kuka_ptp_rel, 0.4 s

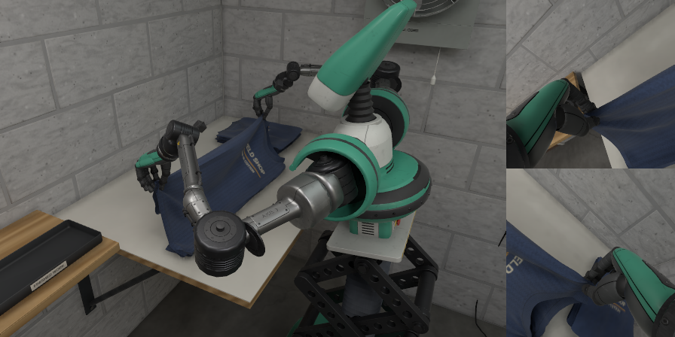R joints -4 102 18 111 88 -52 22, 524 -372 1001, 5 0 -100, 99 11 5, 0, tips 15 37 124, 21 51 126, 5 51 125, -12 47 121, -28 85 110. L joints 76 69 -54 119 61 -77 47, 534 250 1001, 7 -4 -100, -100 0 -7, 1, tips 15 -35 125, 21 -51 126, 6 -50 125, -13 -47 122, -28 -48 109. Torso joints 212. Base. Camera -142 978 1563, 41 -78 -47, -88 -47 1

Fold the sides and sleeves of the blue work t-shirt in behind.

R: PTP_REL {A1 7.95, A2 -3.69, A3 1.84, A4 -1.08, A5 1.66, A6 -7.35, A7 -3.56}
L: PTP_REL {A1 5.57, A2 -3.11, A3 3.52, A4 -0.23, A5 2.95, A6 -7.53, A7 0.02}
L: GRIP(0.0)
